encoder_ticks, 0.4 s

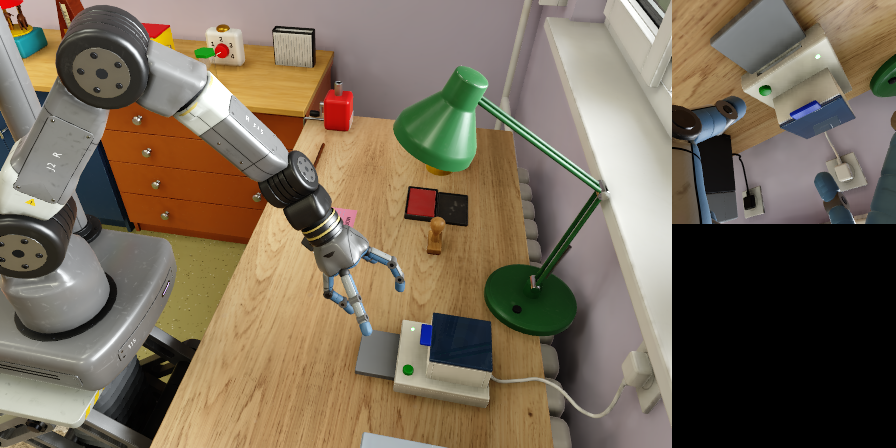R joints -23 29 113 -78 23 85, 502 103 149, 59 -16 -79, 80 18 57, 74, tips 0 -44 123, 96 0 109, 0 44 123, -90 0 114. Torso joints 191. Camera 546 -418 751, -15 74 -66, 98 19 0
1788,2374,3338,1165,2309,3018,74,0,-44,123,96,0,109,0,44,123,-90,0,114,191

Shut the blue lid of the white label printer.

done
